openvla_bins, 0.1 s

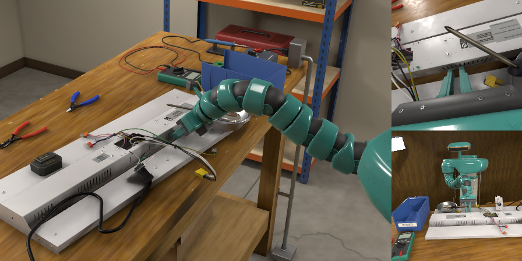R -48 10 1563, -56 44 70, 60 -38 71, 13. Camera 808, 3 -87 -49

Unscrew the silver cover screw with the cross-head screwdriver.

129 128 127 127 130 127 31
